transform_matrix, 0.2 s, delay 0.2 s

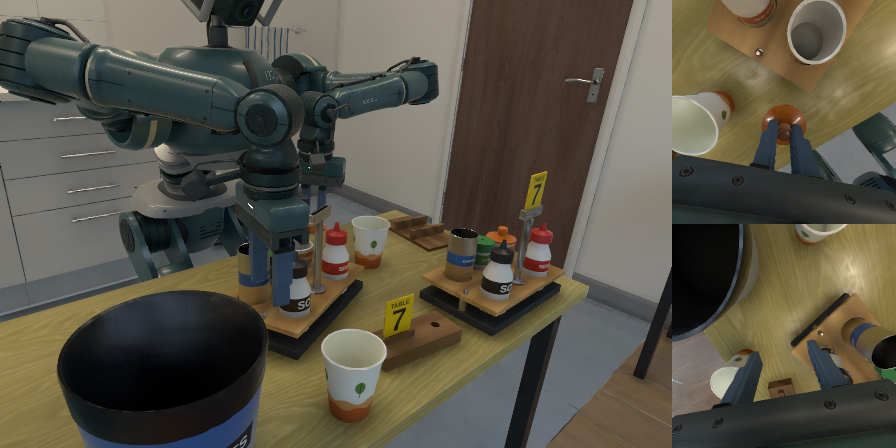R 540 -283 863, -1 -1 -100, -96 27 1, 56. L 335 -3 820, 0 0 -100, -83 -56 0, 16. Base. Camera 941 -614 1155, -62 69 -37, 73 68 5
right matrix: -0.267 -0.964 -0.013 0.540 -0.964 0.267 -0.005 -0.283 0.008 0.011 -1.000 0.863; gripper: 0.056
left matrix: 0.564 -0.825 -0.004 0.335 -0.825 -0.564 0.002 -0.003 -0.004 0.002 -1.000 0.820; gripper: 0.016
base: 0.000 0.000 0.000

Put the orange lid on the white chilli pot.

right matrix: -0.267 -0.964 -0.013 0.540 -0.964 0.267 -0.004 -0.283 0.008 0.012 -1.000 0.863
left matrix: 0.565 -0.825 0.000 0.375 -0.825 -0.565 0.000 -0.072 0.000 0.000 -1.000 0.858; gripper: 0.008
